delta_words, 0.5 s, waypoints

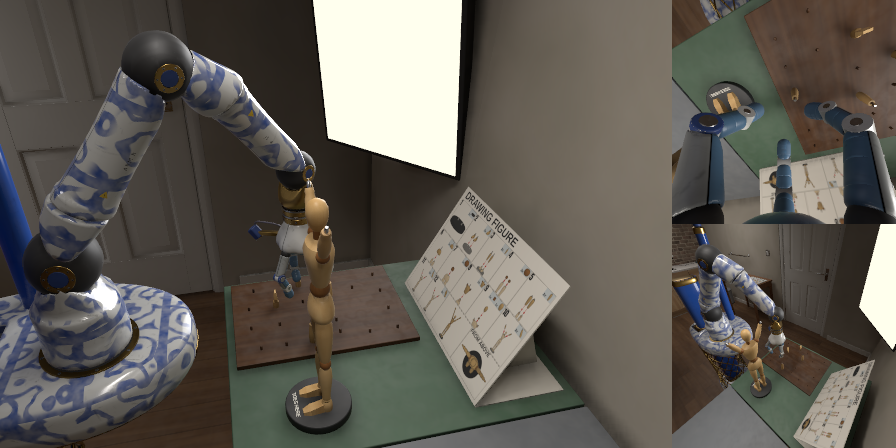R -84 649 904, 0 100 -6, 64 5 77, 53, tips 0 -34 146, 30 18 146, -30 17 146. Base. Camera 828, -1 49 87, 100 2 0

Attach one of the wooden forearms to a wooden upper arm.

R right 17 down 79 away 13 tipaway 3 cw 1i499500500m501500500 B500500500
